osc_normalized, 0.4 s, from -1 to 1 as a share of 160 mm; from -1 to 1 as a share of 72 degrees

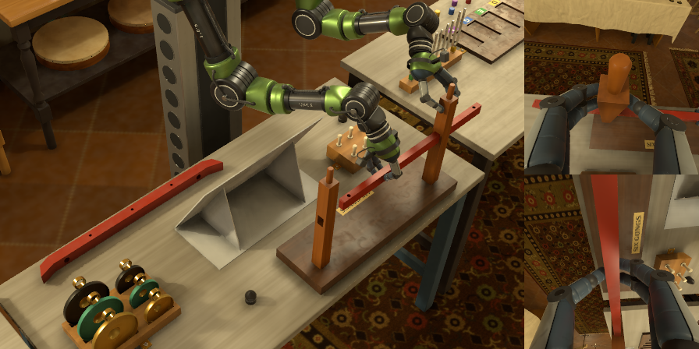R 613 -16 226, 0 18 -98, -100 3 0, 11, tips 0 -14 144, 12 14 146, -12 15 146. L 618 221 321, 77 -4 -64, -5 -100 0, 29, tips 0 24 143, 12 -22 145, -12 -22 145. Base. Camera 1315 -1158 1587, -49 49 -72, 70 71 1

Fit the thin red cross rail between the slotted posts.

[0.001, 0.002, -0.001, 0.000, 0.000, 0.000, 1.00, 0.000, 0.000, 0.000, 0.000, 0.000, 0.000, 0.000, 0.000, 0.000, 0.000, 0.006, -0.006, 0.000, 0.000, 0.000, 0.78, 0.000, 0.000, 0.000, 0.000, 0.006, -0.005, 0.000, 0.000, 0.000, 0.000, 0.001, 0.001]
